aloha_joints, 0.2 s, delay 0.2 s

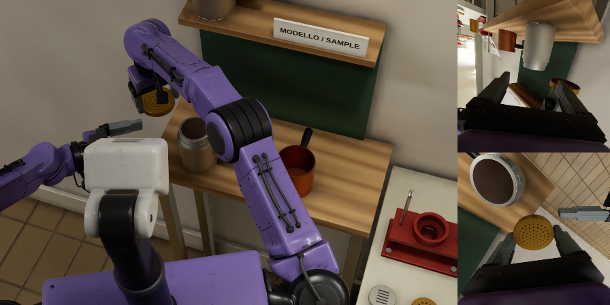R joints 125 -14 21 50 10 -78 29, 642 -15 151, 14 4 -99, -34 94 -1, 78. L joints 76 52 86 100 4 -32 -94, 542 25 128, 21 -97 -14, 98 21 0, 94. Torso joints 753. Base. Camera -336 -101 1277, 58 -4 -81, -13 -99 -5
[1.331, 0.904, 1.501, 1.750, 0.074, -0.559, -1.644, 1.00, 2.174, -0.244, 0.371, 0.878, 0.180, -1.356, 0.499, 0.82, 0.753, 0.000, 0.000, 0.000]

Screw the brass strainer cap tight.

[1.330, 0.903, 1.502, 1.747, 0.074, -0.559, -1.645, 1.00, 2.385, 0.028, 0.498, 1.347, 0.006, -1.196, -0.143, 0.76, 0.753, 0.000, 0.000, 0.000]
